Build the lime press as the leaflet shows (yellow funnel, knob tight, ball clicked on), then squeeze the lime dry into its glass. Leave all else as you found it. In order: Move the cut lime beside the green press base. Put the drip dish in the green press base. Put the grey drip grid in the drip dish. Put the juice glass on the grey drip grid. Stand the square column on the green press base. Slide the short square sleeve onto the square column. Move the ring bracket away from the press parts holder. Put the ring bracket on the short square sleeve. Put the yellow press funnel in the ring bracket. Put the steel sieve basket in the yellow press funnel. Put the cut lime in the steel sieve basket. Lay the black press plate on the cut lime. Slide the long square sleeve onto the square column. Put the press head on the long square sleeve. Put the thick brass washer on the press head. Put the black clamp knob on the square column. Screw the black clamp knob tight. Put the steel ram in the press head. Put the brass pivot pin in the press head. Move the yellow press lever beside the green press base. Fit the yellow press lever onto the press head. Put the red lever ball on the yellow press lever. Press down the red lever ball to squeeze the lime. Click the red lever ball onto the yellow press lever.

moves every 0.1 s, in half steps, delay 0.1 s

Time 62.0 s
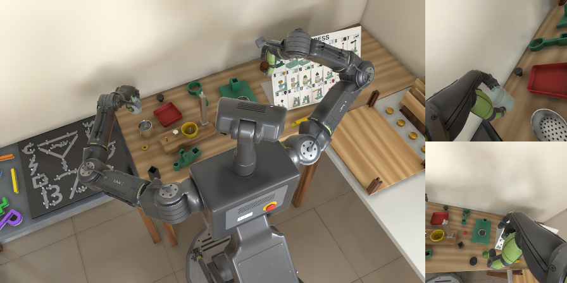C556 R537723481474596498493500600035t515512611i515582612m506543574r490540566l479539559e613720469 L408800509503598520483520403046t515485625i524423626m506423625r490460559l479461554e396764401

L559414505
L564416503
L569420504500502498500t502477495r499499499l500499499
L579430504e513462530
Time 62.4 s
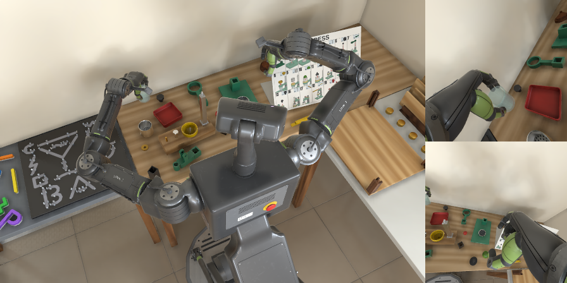C556 R537723481474596498493500600035t515512611i515582612m506543574r490540566l479539559e613720469 L421782510503598520483520403046t515485625i524423625m506423625r490459557l479461552e396757405

L585442504e518466535
L592456507r500498499l500499499
L598470508
L600482507
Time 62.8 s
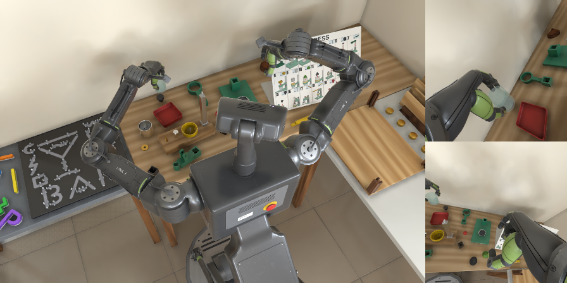C556 R537723481474596498493500600035t515512611i515582612m506543574r490540566l479539559e614720469 L441770512504598520483520404046t515485624i524423625m506423625r490458556l478459551e400750413

L602492507
L604496506500502500500
L602496507e548488548
L600496507e549486544
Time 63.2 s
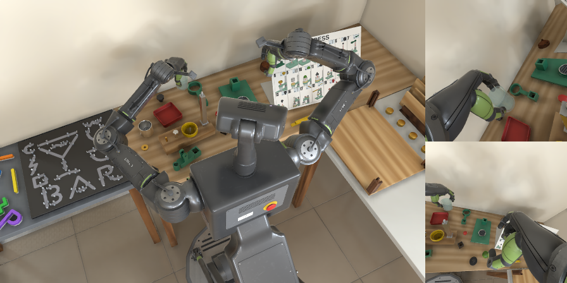C556 R537723482474596498493500600035t515512611i515582612m506543574r490540566l479539559e614720469 L464769514504598519482520404046t515485624i524423625m506423625r490457556l478459551e409749423

L602498507
L602500507
L600506507
L598514508
